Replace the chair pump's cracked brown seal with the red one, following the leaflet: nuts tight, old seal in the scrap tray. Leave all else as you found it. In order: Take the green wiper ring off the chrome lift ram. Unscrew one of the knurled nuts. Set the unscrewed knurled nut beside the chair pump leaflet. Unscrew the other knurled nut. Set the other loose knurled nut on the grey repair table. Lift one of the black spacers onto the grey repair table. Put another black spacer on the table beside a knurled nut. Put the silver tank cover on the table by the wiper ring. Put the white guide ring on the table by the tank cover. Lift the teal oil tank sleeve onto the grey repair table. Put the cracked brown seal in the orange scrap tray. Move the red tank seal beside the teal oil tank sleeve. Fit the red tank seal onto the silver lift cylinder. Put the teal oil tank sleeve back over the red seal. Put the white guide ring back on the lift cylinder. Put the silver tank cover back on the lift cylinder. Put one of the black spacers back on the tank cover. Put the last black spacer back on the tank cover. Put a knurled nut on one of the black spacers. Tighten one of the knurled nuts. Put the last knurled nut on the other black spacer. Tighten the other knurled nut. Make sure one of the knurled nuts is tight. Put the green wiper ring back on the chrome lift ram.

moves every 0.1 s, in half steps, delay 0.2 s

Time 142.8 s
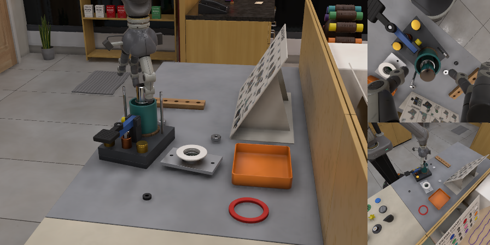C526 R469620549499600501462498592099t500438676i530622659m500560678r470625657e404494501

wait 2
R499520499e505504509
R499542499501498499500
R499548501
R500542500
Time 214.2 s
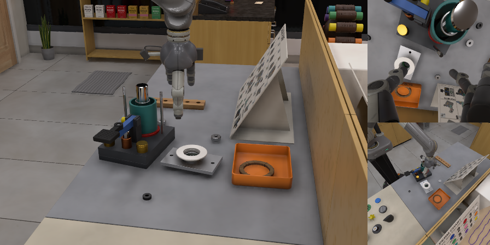C526 R496626537499600502503498600104t500435676i530625657m500562678r470622659e415507515

R520538436501526499500
R517534447500522497500
R510528464499516499500
R505524479500510500500
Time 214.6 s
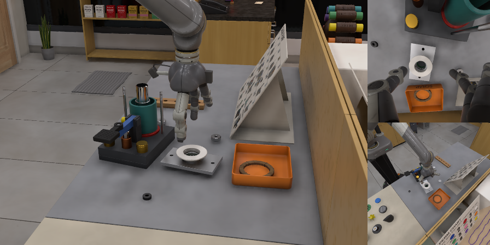C526 R503636519500600502529498596104t500435676i530625657m500562678r470622659e420512511

R502514490500506500500
hold
hold
hold
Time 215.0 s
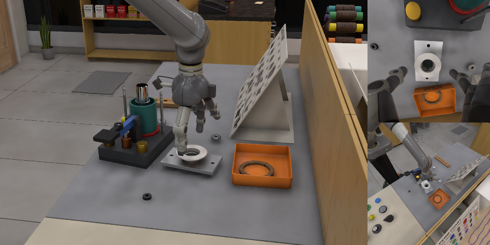C526 R504641513500600502538498592104t500435676i530625657m500562678r470622659e423516509

hold
R501516501
R501532504500498500500
R501540504
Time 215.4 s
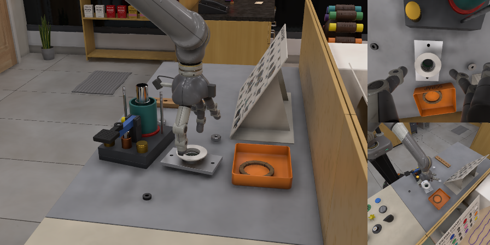C526 R504641513500600502538498592104t500435676i530625657m500562678r470622659e423515510

R501534501
R499524499
R499516499
R500508500
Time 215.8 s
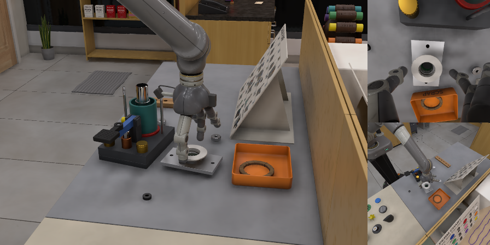C526 R505649514500600502538498593104t500435676i530625657m500562678r470622659e426520510

hold
hold
Rt500504500m500497500r500503497
Rt500512500m500489500
Rm500489500
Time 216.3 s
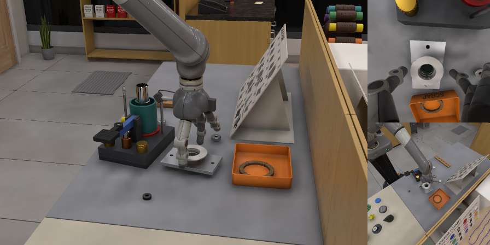C526 R504651514500600502538498593104t500435676i530625657m500562678r470622659e426521510

Rt500509500m500489500r500503497
Rt500505500m500495500
Rt500504500m500500499
Rt500496500i500499501m500495499r500503497
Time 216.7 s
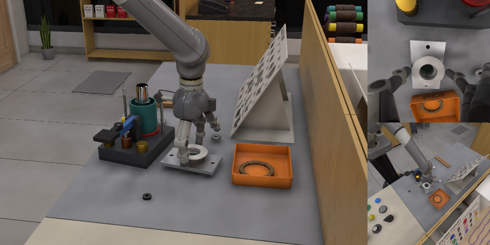C526 R504651514500600502538498593083t500445676i530625657m500551678r470621660e426521510

Rt500499500i500495505m500488499r500499500
Rt500503500i500493506m500483499r500496504
R500498500t500507500i500491507m500488499r500494505
R500496500t500513500i500491507m500486498r500494504
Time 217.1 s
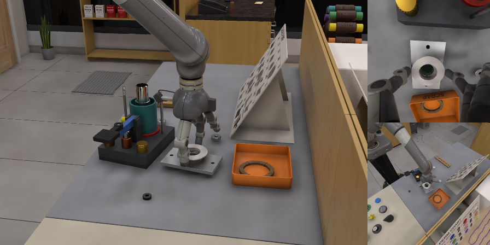C526 R504651514500600502538498593081t500444676i530624658m500548678r470619662e426521510

R500492500t500513499i500494504r500494504
R500490500i500497502r500494504
R500488500t500511499r500493505
R499484499
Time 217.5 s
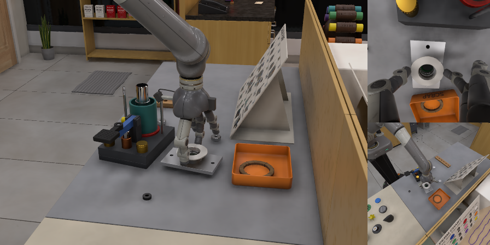C526 R504650514500600502538498593079t500444676i530609670m500546678r470611668e426520510

R499482499m500484498r500497502
R500482500r500502499
hold
hold
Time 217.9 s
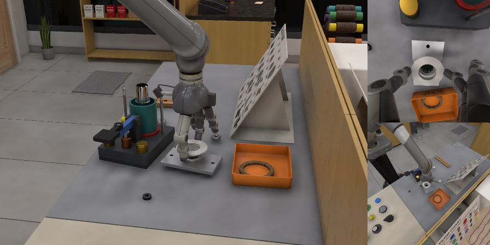C526 R504647514501600502538498593078t500445676i530606672m500547678r470605672e425518510

hold
R496478504
R488456511
R479436522
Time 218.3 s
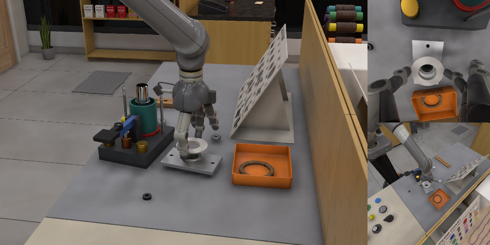C526 R504645514500600502538498593078t500445676i530606672m500547678r470608670e424518510

R470426530
R469418534e451448520
R466420534
R460424539
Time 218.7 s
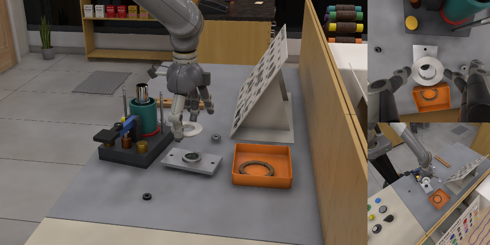C526 R500632518501600502537498593078t500445676i530606672m500547678r470608670e417508511

R455430543
R448444553
R442460561
R439476563
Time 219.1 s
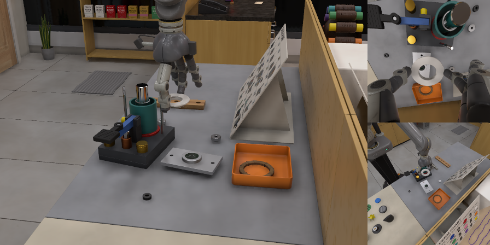C526 R491615527501600502537498593078t500445676i530605672m500547678r470608670e405497514

R440490562
R446498554
R455500546
R466500536
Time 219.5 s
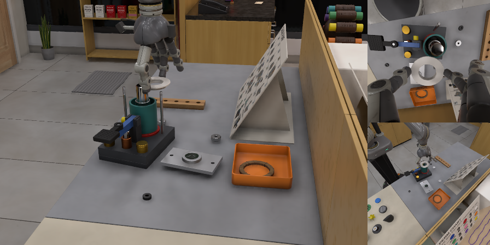C526 R478610540501600502538498593078t500445676i530605672m500547678r470608670e395490517

R476498524
R488500511
R497500503
hold
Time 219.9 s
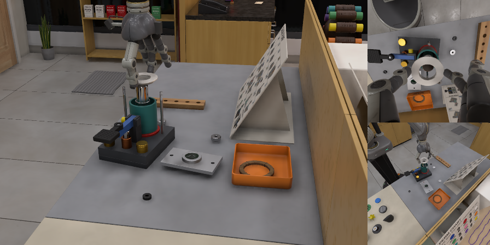C526 R470609548501600502538498593078t500445676i530605672m500547678r470608670e390488519

hold
hold
R499520499
R497540500
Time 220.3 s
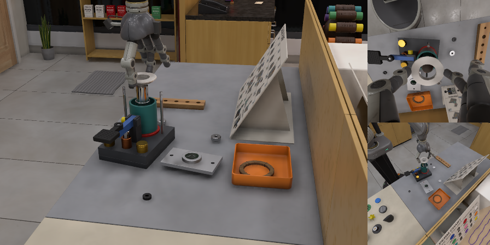C526 R470609549500600502538498593078t500445676i530605672m500547678r470608670e390488520

R500552500
R500554500
R499548499
R500538500
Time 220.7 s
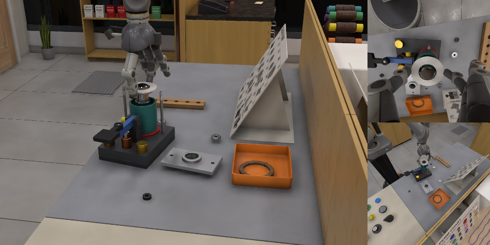C526 R469619549500600502538498593078t500445676i530605672m500547678r470608670e393490521

R500528500
R500518500
R499508499
hold
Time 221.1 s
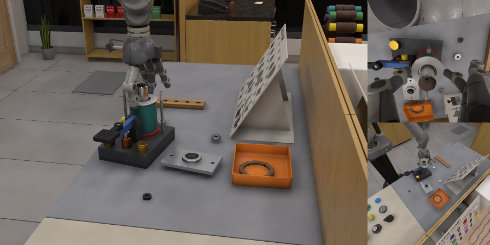C526 R469627549500600502538498593078t500445676i530605672m500547678r470608670e397494523

hold
Rt500507500i500502499m500488499
Rt500502500i500501500m500496500
Rt500499500m500501500
Rt500498500m500502500
Rt500497500m500503500
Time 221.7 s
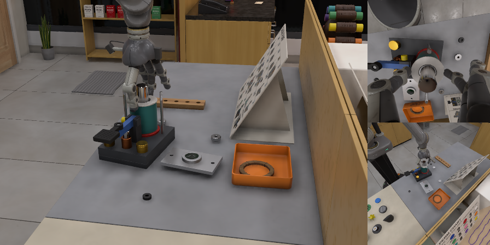C526 R469627549500600502538498593079t500445676i530606671m500548678r470608670e398494523

Rt500496500m500503500
Rt500489500i500509494m500513500r500508494
R500500500t500492500i500514489
Rt500495500i500511492r500509493
Rt500499500i500509493r500510492
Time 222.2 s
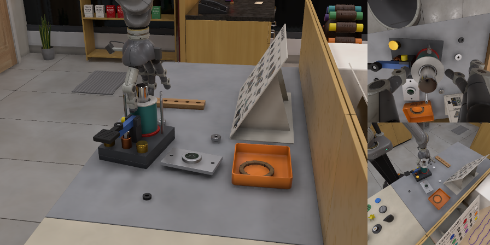C526 R469627549500600502538498593091t500440676i530607671m500554678r470610669e398494523

Ri500508493r500508493
Rr500506495
R500498500i500504496
R500488500i500505496r500504496e491496505
